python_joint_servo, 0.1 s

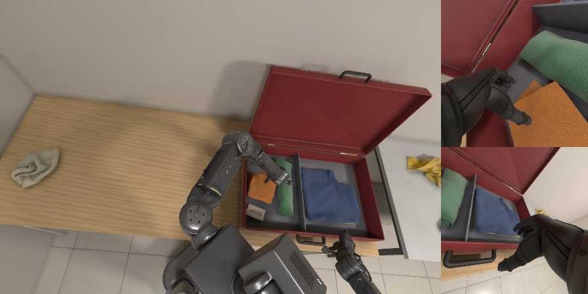R joints 105 62 -127 128 33 -51 83, 484 -209 988, 10 2 -99, 98 16 11, 71, tips 13 -2 105, 18 81 105, 3 81 105, -11 81 102, -23 82 89. L joints 89 25 -129 87 59 -67 117, 544 189 847, -16 2 -99, -76 -64 11, 73, tips 12 3 105, 18 -82 105, 3 -82 105, -10 -82 102, -23 -82 89. Torso joints 787. Base. Camera -13 129 1965, 38 26 -89, 74 -66 12
right.servo_j([1.834, 1.078, -2.221, 2.235, 0.575, -0.889, 1.444])
right.gripper.move(0.071)
right.move_thumb(0.013, -0.002, 0.105)
right.move_index(0.018, 0.081, 0.105)
right.move_middle(0.003, 0.081, 0.105)
right.move_ring(-0.011, 0.081, 0.102)
right.move_little(-0.023, 0.082, 0.089)
left.servo_j([1.546, 0.430, -2.258, 1.516, 1.033, -1.166, 2.036])
left.gripper.move(0.073)
left.move_thumb(0.012, 0.003, 0.105)
left.move_index(0.018, -0.082, 0.105)
left.move_middle(0.003, -0.082, 0.105)
left.move_ring(-0.010, -0.082, 0.102)
left.move_little(-0.023, -0.082, 0.089)
torso.move(0.787)
base.move(0.000, 0.000, 0.000)

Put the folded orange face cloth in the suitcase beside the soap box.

right.gripper.move(0.070)
right.move_middle(0.003, 0.082, 0.105)
left.servo_j([1.512, 0.422, -2.194, 1.452, 1.110, -1.146, 2.067])
left.gripper.move(0.072)
left.move_index(0.018, -0.081, 0.105)
left.move_little(-0.023, -0.083, 0.089)
